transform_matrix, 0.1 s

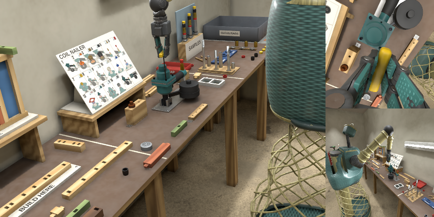R 690 -151 300, 0 1 -100, -100 -4 0, 17. Base. Camera 13 1521 845, 35 -84 -42, -93 -35 -9
matrix: 0.038 -0.999 0.003 0.690 -0.999 -0.038 0.005 -0.151 -0.005 -0.003 -1.000 0.300; gripper: 0.017
base: 0.000 0.000 0.000

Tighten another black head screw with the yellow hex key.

matrix: 0.495 -0.869 0.000 0.689 -0.869 -0.495 0.006 -0.150 -0.005 -0.003 -1.000 0.300; gripper: 0.000
